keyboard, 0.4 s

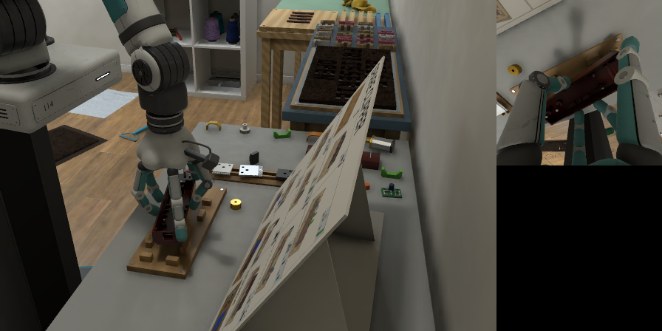R -136 488 723, -1 100 1, -100 -1 4, 53, tips 0 -36 146, 95 -31 143, 20 27 146, -20 28 146, -93 -30 144. Base. Camera 1364, 0 50 87, 100 0 0

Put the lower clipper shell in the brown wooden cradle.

> f7 e8 x15
